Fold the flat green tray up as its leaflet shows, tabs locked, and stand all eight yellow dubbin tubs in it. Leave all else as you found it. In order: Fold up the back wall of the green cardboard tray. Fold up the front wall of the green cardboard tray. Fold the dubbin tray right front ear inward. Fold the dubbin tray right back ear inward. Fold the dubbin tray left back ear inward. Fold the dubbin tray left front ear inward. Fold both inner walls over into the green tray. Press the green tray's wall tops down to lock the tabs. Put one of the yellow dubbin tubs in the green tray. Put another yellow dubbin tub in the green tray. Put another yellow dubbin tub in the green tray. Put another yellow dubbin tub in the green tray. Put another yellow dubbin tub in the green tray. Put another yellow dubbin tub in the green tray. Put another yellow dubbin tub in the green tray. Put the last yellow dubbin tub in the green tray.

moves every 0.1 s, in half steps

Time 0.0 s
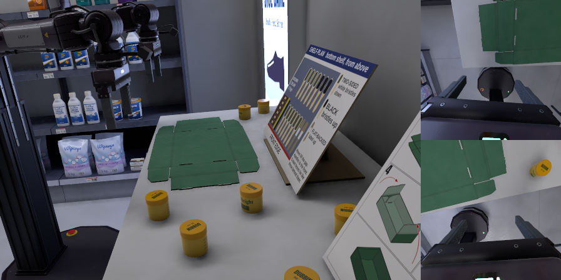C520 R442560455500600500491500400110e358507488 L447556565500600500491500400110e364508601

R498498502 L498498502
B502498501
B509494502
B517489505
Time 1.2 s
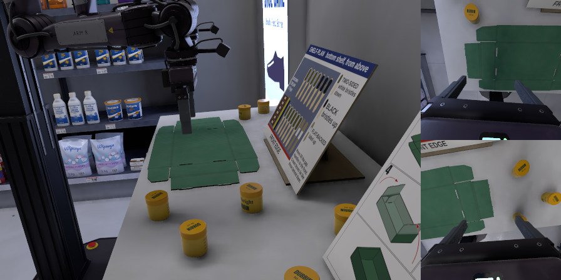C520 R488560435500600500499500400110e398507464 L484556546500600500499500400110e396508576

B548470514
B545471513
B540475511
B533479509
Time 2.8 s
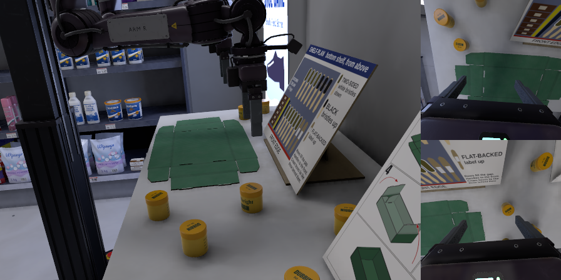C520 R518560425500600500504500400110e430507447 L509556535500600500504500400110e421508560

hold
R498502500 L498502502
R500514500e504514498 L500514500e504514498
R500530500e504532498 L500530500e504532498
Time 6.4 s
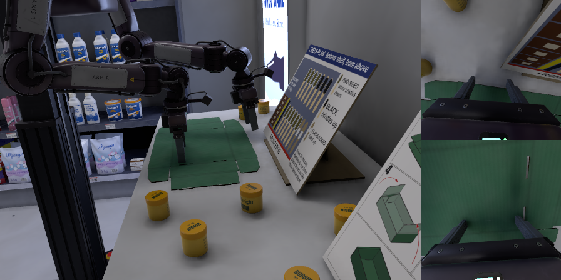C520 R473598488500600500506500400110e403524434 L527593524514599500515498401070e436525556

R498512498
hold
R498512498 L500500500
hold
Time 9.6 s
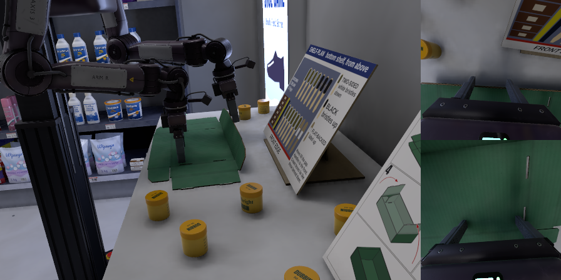C520 R472598488500600500508500400110e403524434 L512585523516599500508499400070e424527563

L432502494
R500522494 L434514494502504508500
L440524497503504512500
L450534499501504514500
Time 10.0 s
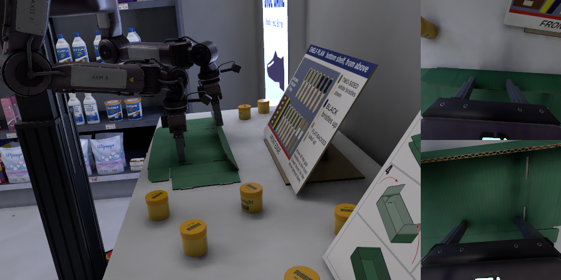C520 R472598488500600500508500400110e403524434 L500588522511599500507499400070e416528566

R500522494496504500500 L460538498501502516500
L472536497501502514500
R500522494498504500500 L478534499501504512500
L478538501503504512500
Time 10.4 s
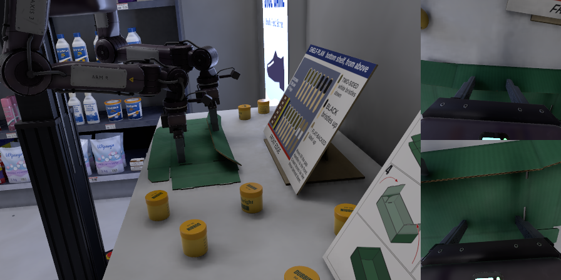C520 R472598488500600500508500400110e403524434 L497591522505600499507499400070e414528563

R502522494500504500500 L478542501503502512500
L482540501503502510500
hold
hold
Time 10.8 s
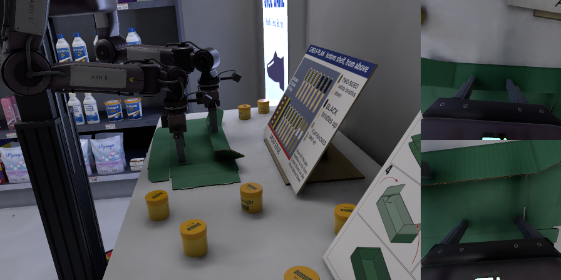C520 R472598488500600500508500400110e403524435 L497592522502600499507499400070e415528561

hold
hold
hold
hold
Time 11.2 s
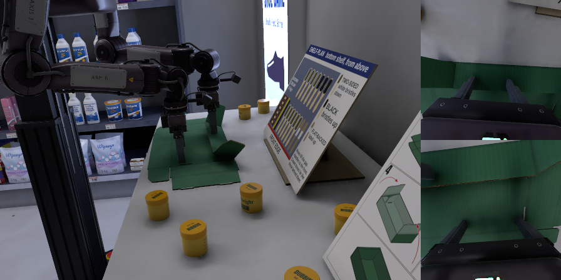C520 R472598488500600500508500400110e403524435 L496593522501600499506499400070e415528561

hold
hold
hold
hold
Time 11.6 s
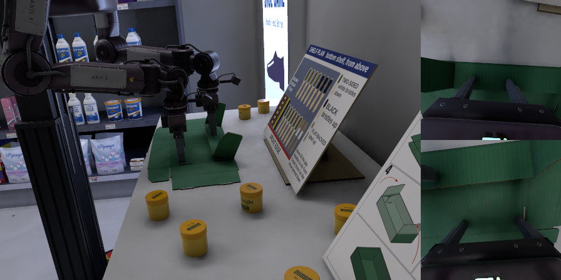C520 R472598488500600500508500400110e403524434 L496594522501600499506499400070e415528561

hold
hold
hold
R500522498 L494496504502498502500
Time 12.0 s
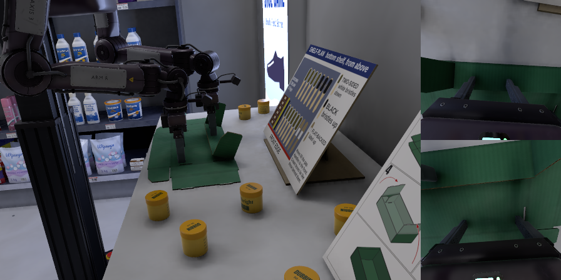C520 R472598488500600500508500400110e403524434 L496594522501600499506499400070e415528561

R498522500 L494476508502496498500
R498522502 L500462508503498486500
L506454506503500476500
R498516500 L508450504503500472500
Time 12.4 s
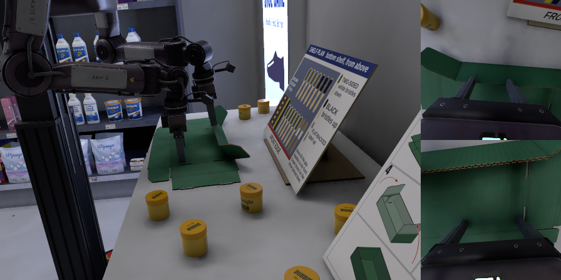C520 R472598488500600500508500400110e403524434 L496585523514599501508500400070e413527569

R498510500 L508460504503500476540
R498508502 L500498508500500498500
R498506502 L491540511497500522500
R496492498 L488564505498500530500
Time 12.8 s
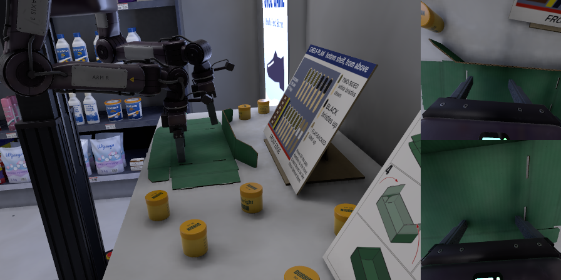C520 R472598489500600500507500400110e403524434 L497586525513599501509500400080e412527571

R488476497500502502460 L494566500497500528500
R460474498500498504500 L496552500499500516500
R428482498500492508500 L496536500
R412492497501490512500 L498522502
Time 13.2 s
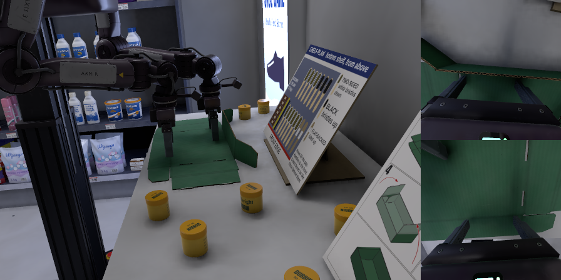C520 R464594488496600500509501400099e398522431 L496597525500600500509500400110e415528562

R406500497501490512500 L498516500
R408502497501490512500 L498516500
R418504496501492512500 L498522502
R452516499 L494526504
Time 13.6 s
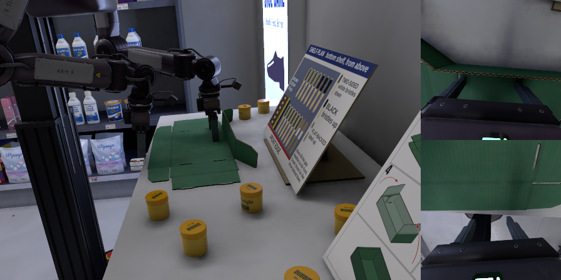C520 R442594487487599500517503401070e389516426 L496598524501600500509500400110e415528561

R490528501500498500500 L490528507502500502500
R510524501502498496500 L488530507504500502500
R512514501504500496500 L486530507
R510506501
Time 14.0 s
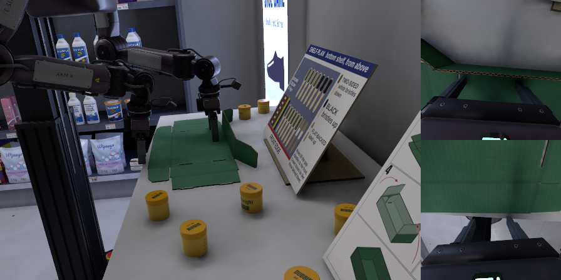C520 R444598487489599502517504402070e389516425 L496598524501600500509500400110e415528562

R510502503502500496500 L484530505506500504500
R514502503
R516502501 L482530505
R512500501502500498500
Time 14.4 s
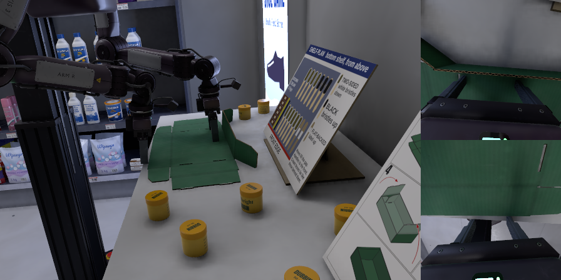C520 R446598487491600502517504401070e390516426 L496598524502600500509500400110e415528562

R512500501502500496500 L480530505
R510498503496498496500
R510496503488498495500
R510494503486500495500
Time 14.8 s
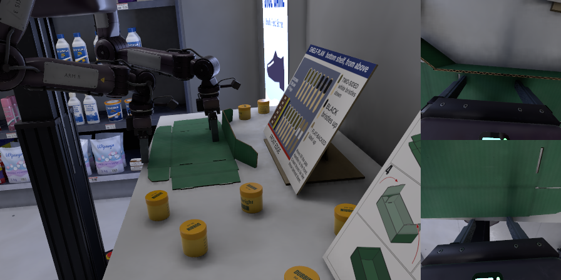C520 R446598487493600496517497401070e396518422 L496598524502600500509500400110e415528562

R512492501488504495500
R512494503496516492500
R512496505501524490500
R510492505506518494500
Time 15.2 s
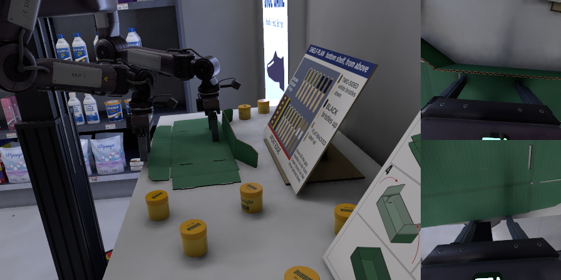C520 R446598488495600493504493400070e402519420 L496598524502600500509500400110e415528562

R516488503510508495500
R520484503510502495500
R522478503506500496500
R524472505504500498500
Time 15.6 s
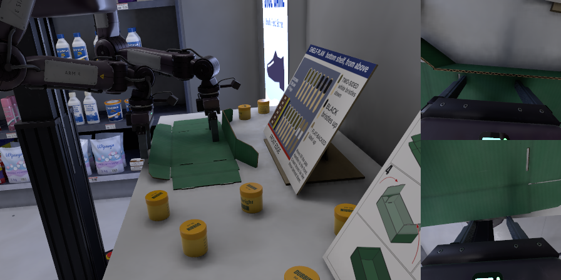C520 R447595488495600497506498400070e397518421 L496598524502600500509500400110e415528562

R528470505504500500500
R532468504504500504500
R536466506502500508500
R544468506500500508500 L482530505
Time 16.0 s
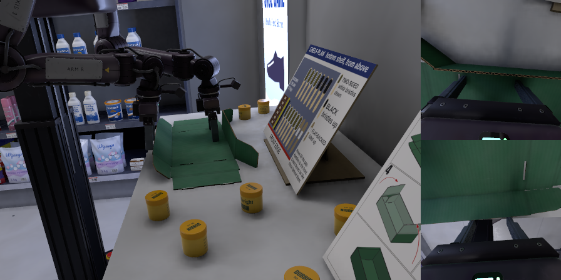C520 R452588488487599498509500400070e394519427 L496598524502600500509500400110e415528562

R554472507500500504500
R564482507500502500500
R568494506
R566510506502502494500
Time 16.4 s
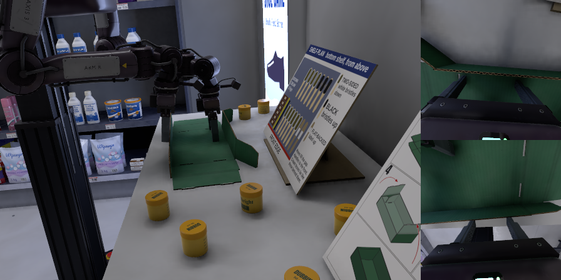C520 R464585489486599499509500400070e399523436 L496598524502600500509500400110e415528562

R558520505501502490500
R544530504501502488500 L482530507504502504500
R532534502501502486500
R518532501499500486500 L484530507502502504500
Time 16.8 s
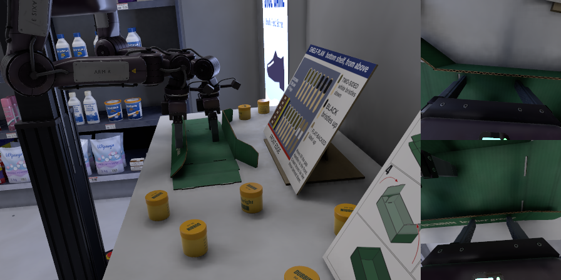C520 R472590490494600500509500400070e403524438 L496598524502600500509500400110e415528562

R510528499499500488500
R506532498500500492500 L484530505500502504500
R504536498500500494500
R502534498
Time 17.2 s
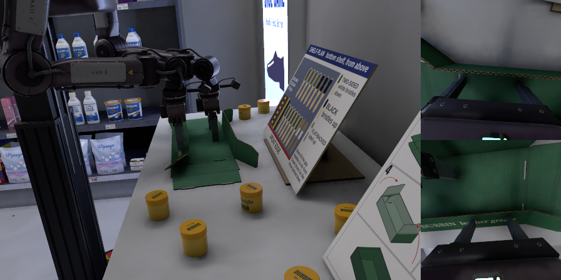C520 R472592490500600500509500400070e404524434 L496598524503600500509500400110e415528562

hold
hold
hold
hold
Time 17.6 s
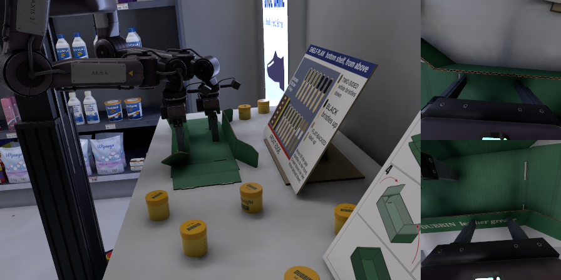C520 R473592490501600500509500400070e404524434 L496598524502600500509500400110e415528562

hold
hold
hold
hold
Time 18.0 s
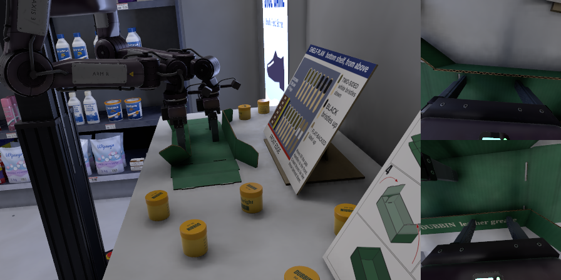C520 R473593490501600500509500400070e404524434 L496598524502600500509500400110e415528562

hold
hold
hold
hold
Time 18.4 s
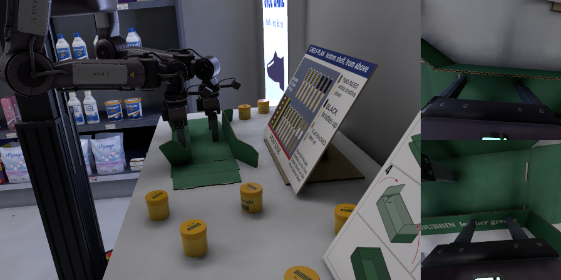C520 R473594490501600500509500400070e404524434 L496598524502600500509500400110e415528562

hold
R496494496 L490530503
R498476496500500500500 L496530500
R498460496501500486500
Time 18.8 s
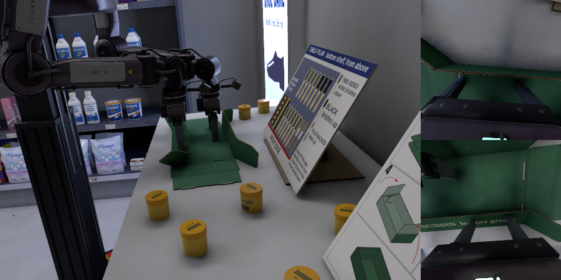C520 R472590490503600500509500400070e403524433 L496598524501600500509500400110e415528561

R494452498501500474460
R494450500502500470460
R490456495503500472460 L496528500
R476476469501500484500 L496526500
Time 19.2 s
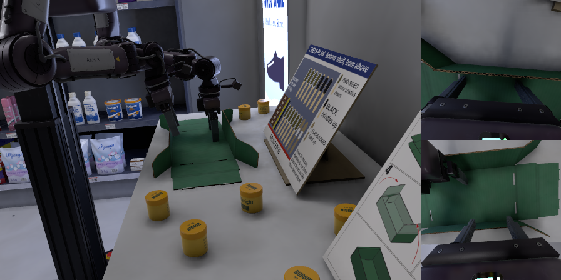C520 R470580488524597502509499400065e416517411 L496598524501600500509500400110e415528561

R467494446 L496522500
R459500440502500502460
R459500436500500502460
R461500436500500500472
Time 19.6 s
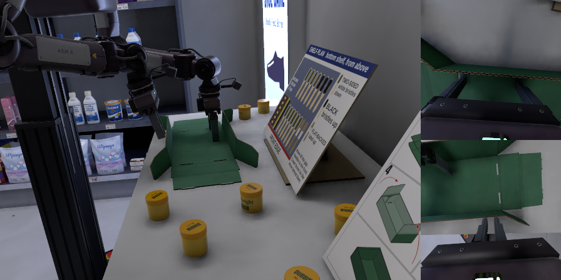C520 R462579476524597502509500400014e407507398 L496598524501600500509500400110e415528561

R465500436
R465500436e477432451
R465504442e490436456
R480528465498500504500e485474489
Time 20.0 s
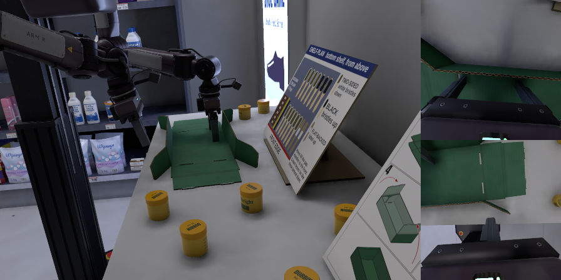C520 R453580461524597503509500400000e401492388 L496598524501600500509500400110e415528561

R495552488498500508500
R506560494499500510500
R513556489499500510500
R535538478498500508500
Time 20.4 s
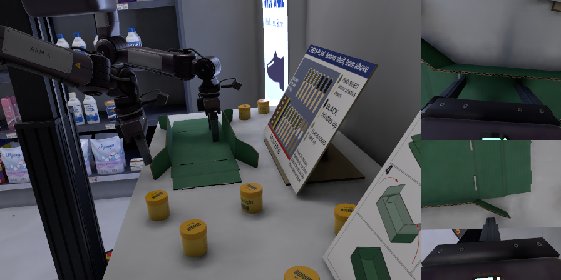C520 R455592459517598502509500400000e396497394 L496598524501600500509500400110e415528561

R558518467
R571506476500500504500
R576502500500500506500
R571500526498500506500
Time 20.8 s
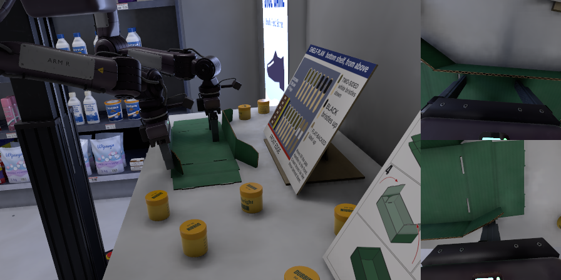C520 R471594456514599501509500400000e395508406 L496598524501600500509500400110e415528561

R563500549498500506500
R544502566498500508500
R522502577499500512500
R496504576499500512500
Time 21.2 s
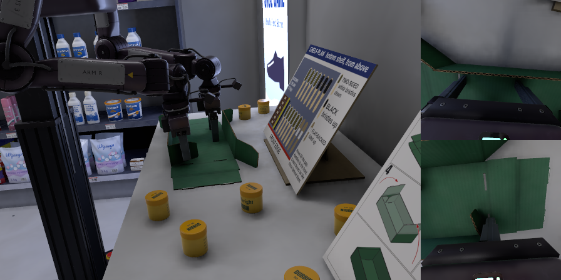C520 R478594471507600501509500400000e402520423 L496598524500600500509500400110e415528561

R478506569501500510500
R465508550
R466504532500500500500
R494494504500500496500
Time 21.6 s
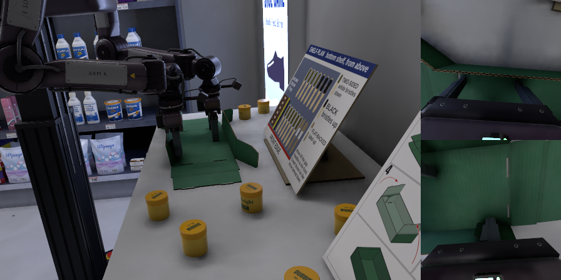C520 R471595480504600500509500400000e405521424 L496598524501600500509500400110e415528561

R525482481502500492500
R538464462501500486500
R540446452501500480500
R531436446503500478500e483472447
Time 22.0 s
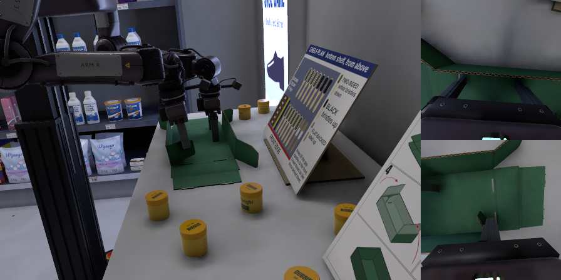C520 R479585471517599501509500400000e403519419 L496598524500600500509500400110e415528561

R529438448503500480500
R554464469501500488500
R586490491
R604500504
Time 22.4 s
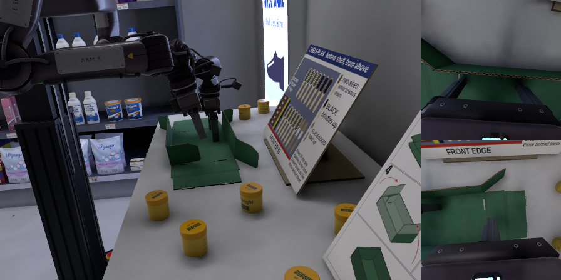C520 R493579466524597503509500400000e403520421 L496598524501600500509500400110e415528561

R604502506
R602502505
R598504503
R586516501498500502500
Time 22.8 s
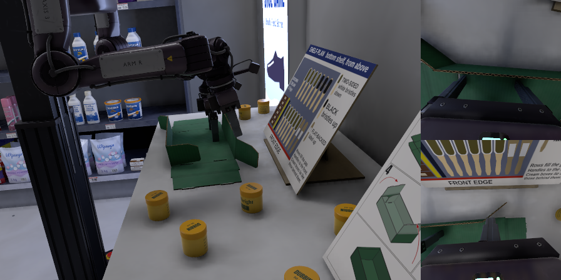C520 R516580467523597502509500400000e421526434 L496598524500600500509500400110e415528561

R568534498498500504500
R536556496500500506500
R503568488499500510500
R472550469498500508500
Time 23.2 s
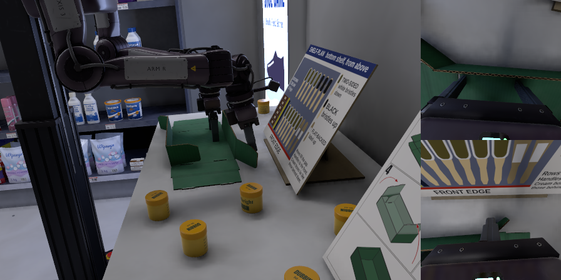C520 R522592465517598501509500400000e433525433 L496598524500600500509500400110e415528561

R448524457500500504500e461498474
R424518462500500506500
R415520476498500506500
R424502510500500502500
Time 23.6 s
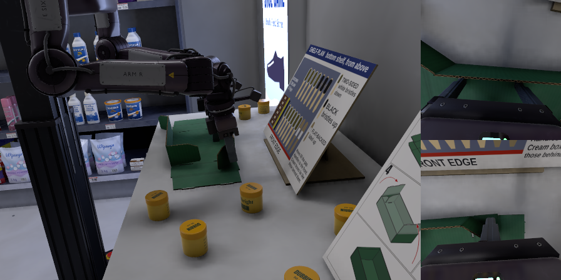C520 R506594459514599501509500400000e422525429 L496598524500600500509500400110e415528561

R430500538
R449500559
R468502572
R492506573
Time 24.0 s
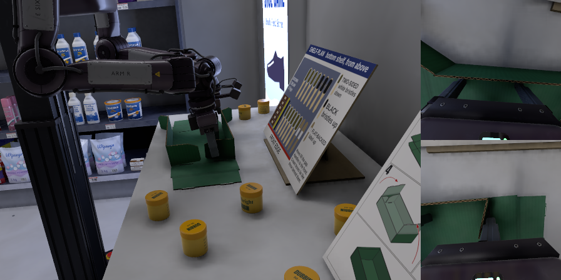C520 R496594472514599501509500400000e415524427 L496598524501600500509500400110e415528561

R514508569
R527506557
R528502539
R504494508
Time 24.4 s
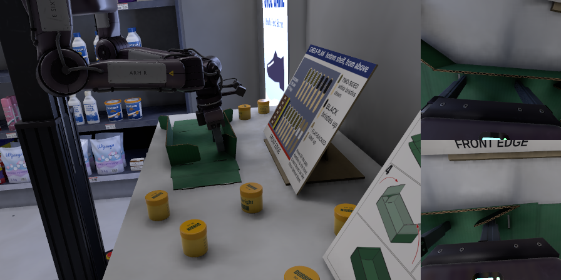C520 R501595483514599501509500400000e423526431 L496598524500600500509500400110e415528561

R479482479
R468462456500500498500
R469444444500500494500
R479436441501500488500
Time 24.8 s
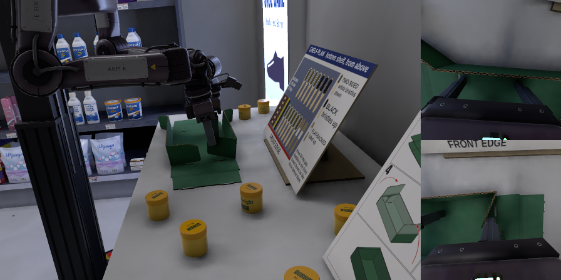C520 R496587474516599501509500400000e413525429 L496598524501600500509500400110e415528561

R487438449501500484540
R486462493499500488540
R478486541500500496540
R475498565500500500540
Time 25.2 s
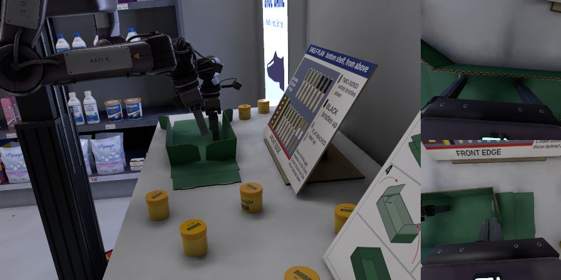C520 R491578474524597502509500400014e407521422 L496598524501600500509500400110e415528561

R473500566500500500540
R477500553500500500530
R482498541
R489500523
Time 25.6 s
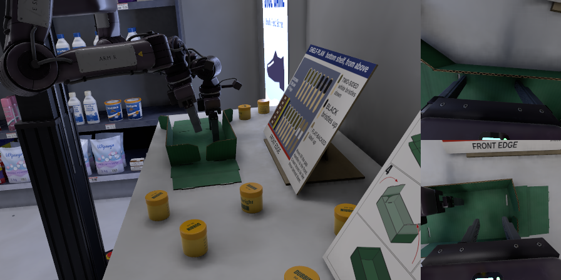C520 R486578485524597502509500400051e413521419 L496598524501600500509500400110e415528561

R496500508
R500500502
hold
R502504500500500502500 L494518502500500500460
